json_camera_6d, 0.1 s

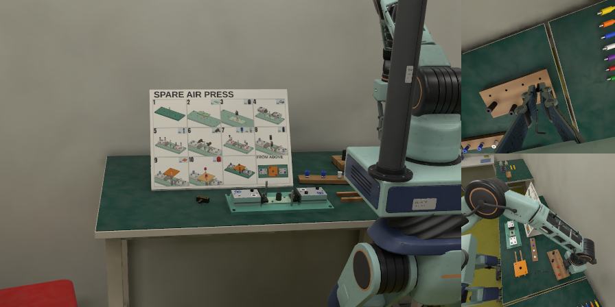R 513 -63 1905, -3 94 34, 100 0 10, 8. Base. Camera 649, 3 -94 -33
{"arm": {"position": [0.513, -0.063, 1.905], "rotation": [-0.092, -0.339, 0.936, 0.995, -0.003, 0.096], "gripper": 0.008}, "base": [0.000, 0.000, 0.000]}

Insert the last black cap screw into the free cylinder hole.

{"arm": {"position": [0.486, -0.078, 1.874], "rotation": [-0.338, -0.320, 0.885, 0.941, -0.086, 0.328], "gripper": 0.000}, "base": [0.000, 0.000, 0.000]}
